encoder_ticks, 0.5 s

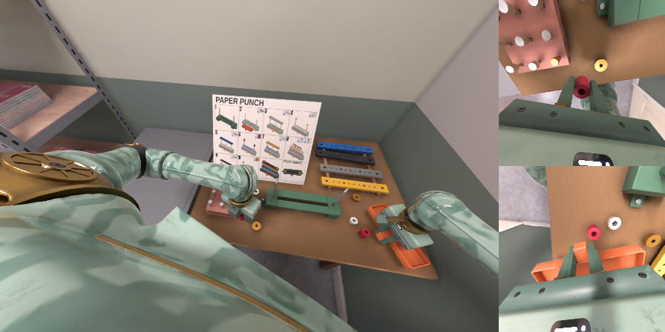R joints 55 42 -74 88 92 -95 122, 456 -246 84, 0 0 -100, 74 67 0, 20. L joints 35 47 -70 131 84 -115 113, 266 177 109, 1 -1 -100, 0 -100 1, 27. Torso joints 485. Base. Camera 91 40 654, 53 33 -78, 53 -85 0
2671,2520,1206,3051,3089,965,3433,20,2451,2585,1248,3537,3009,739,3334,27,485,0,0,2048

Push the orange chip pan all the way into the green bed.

2659,2532,1156,3261,3076,905,3415,12,2451,2585,1248,3537,3008,739,3335,19,485,0,0,2048
